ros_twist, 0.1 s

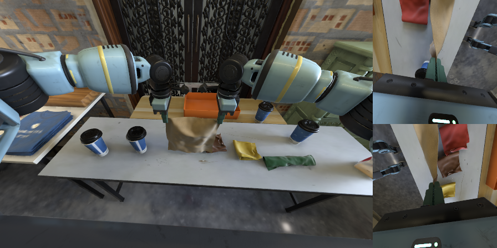R 543 -115 277, 0 1 -100, 100 -1 0, 2. L 542 113 271, 0 1 -100, -100 1 0, 2. Base. Head 3 45. Camera 161 4 630, 71 4 -71, 5 -100 0

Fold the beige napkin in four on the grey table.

right_twist: {linear: {x: 0.021, y: -0.009, z: -0.060}, angular: {x: 0.00, y: 0.00, z: 0.00}}
right_gripper: {position: 0.005}
left_twist: {linear: {x: 0.009, y: 0.011, z: -0.060}, angular: {x: 0.00, y: 0.00, z: 0.00}}
left_gripper: {position: 0.000}
cmd_vel: {linear: {x: 0.000, y: 0.000}, angular: {z: 0.00}}
head: {pan: 0.00, tilt: 0.00}
